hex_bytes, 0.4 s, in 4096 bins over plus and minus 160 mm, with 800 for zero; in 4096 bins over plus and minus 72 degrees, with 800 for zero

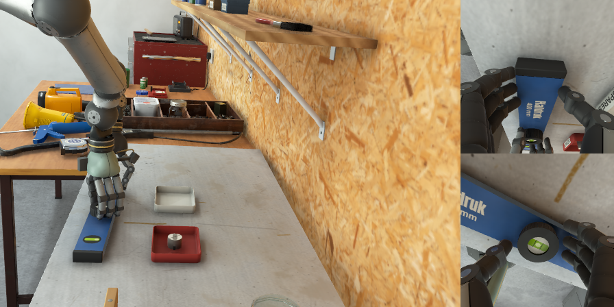R -278 536 1178, 0 100 0, 61 0 -79, 68, tips 0 -43 145, 23 42 147, 0 42 146, -23 41 146. L -295 547 1347, 4 96 -29, 99 -1 10, 54, tips 0 37 145, 23 -35 147, 0 -34 147, -23 -29 146. Base. Camera 1320, 2 30 95, 100 -8 0

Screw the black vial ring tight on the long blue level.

8018007FC8068007D88048008288008007DB7F28007D48018007D1800800800800800800800B19800800800800800800800800800800800800800800800
